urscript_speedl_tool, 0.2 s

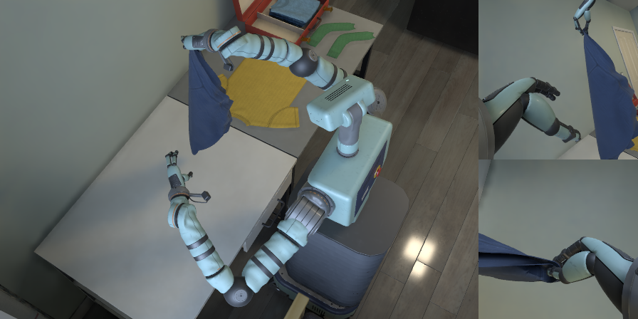R -209 1101 1089, -18 62 76, -98 -14 -12, 0, tips 16 33 104, 18 45 106, 3 40 102. L -261 1353 803, 15 58 80, 53 64 -56, 71, tips 13 2 105, 18 -81 105, 3 -81 105. Base. Camera 1955, -5 86 51, 100 6 0

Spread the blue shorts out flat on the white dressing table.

speedl(in_tool([0.000, 0.000, 0.000, 0.00, 0.00, 0.00]), a=5) # right
rq_move(255) # right
set_thumb([0.000, 0.000, 0.000]) # right
set_index([0.000, 0.000, 0.000]) # right
set_middle([0.000, 0.000, 0.000]) # right
speedl(in_tool([0.000, 0.000, 0.000, 0.00, 0.00, 0.00]), a=5) # left
rq_move(32) # left
set_thumb([0.000, 0.000, 0.000]) # left
set_index([0.000, 0.000, 0.000]) # left
set_middle([0.000, 0.000, 0.000]) # left
set_base([0.000, 0.000, 0.00])
